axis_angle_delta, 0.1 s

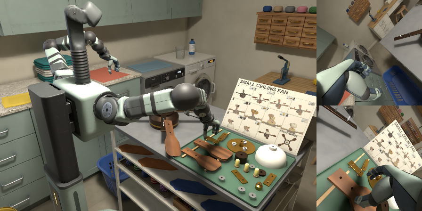R 484 -375 94, 0 0 -100, 100 -6 0, 58, tips 13 4 104, 20 74 105, 5 75 106, -8 34 55. L 425 329 283, 0 0 -100, -99 -17 0, 48, tips 13 -9 104, 17 -70 106, 4 -70 105, -10 -71 103. Base. Camera -383 -919 712, 63 66 -42, 72 -69 -1

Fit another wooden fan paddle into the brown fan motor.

right position: 0.2 -0.4 -1.3; rotation: -0.12 -0.10 0.99 3.1; gripper: 5.8; thumb: 0.0 -0.1 0.0; index: 0.0 0.0 0.0; middle: 0.0 0.0 0.0; ring: 0.0 0.0 0.0
left position: 0.0 0.0 0.0; rotation: -0.98 0.18 0.06 0.1; gripper: 4.8; thumb: 0.0 0.0 0.0; index: 0.1 0.0 -0.1; middle: 0.0 -0.1 0.1; ring: 0.0 0.0 0.0
base: 0.0 0.0 0.0
